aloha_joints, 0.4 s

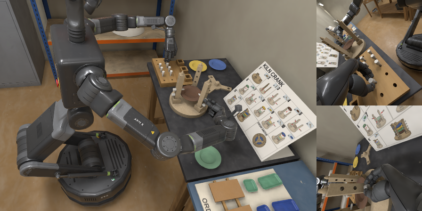R joints 60 49 -53 59 138 -68 27, 578 -253 913, -25 97 -3, 84 21 -50, 9, tips 14 34 125, 24 57 125, 6 59 125, -10 43 56, -22 41 51. L joints 81 33 -67 60 108 -90 -80, 559 190 872, 0 0 -100, 26 97 0, 13, tips 15 -33 125, 23 -61 126, 6 -61 126, -10 -40 66, -22 -39 59. Torso joints 233. Base. Camera -35 -819 1669, 35 59 -73, 91 -40 11
[1.406, 0.582, -1.171, 1.045, 1.892, -1.569, -1.399, 0.13, 0.015, -0.033, 0.125, 0.023, -0.061, 0.126, 0.006, -0.061, 0.126, -0.010, -0.040, 0.066, -0.022, -0.039, 0.059, 1.054, 0.864, -0.924, 1.029, 2.407, -1.190, 0.475, 0.09, 0.014, 0.034, 0.125, 0.024, 0.057, 0.125, 0.006, 0.059, 0.125, -0.010, 0.043, 0.056, -0.022, 0.041, 0.051, 0.233, 0.000, 0.000, 0.000]

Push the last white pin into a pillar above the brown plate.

[1.406, 0.582, -1.171, 1.045, 1.891, -1.569, -1.399, 0.00, 0.016, -0.041, 0.123, 0.023, -0.057, 0.125, 0.006, -0.056, 0.125, -0.010, -0.040, 0.065, -0.021, -0.039, 0.058, 1.052, 0.866, -0.924, 1.036, 2.406, -1.187, 0.477, 0.17, 0.014, 0.030, 0.125, 0.024, 0.062, 0.125, 0.006, 0.063, 0.125, -0.010, 0.043, 0.055, -0.021, 0.041, 0.052, 0.233, 0.000, 0.000, 0.000]
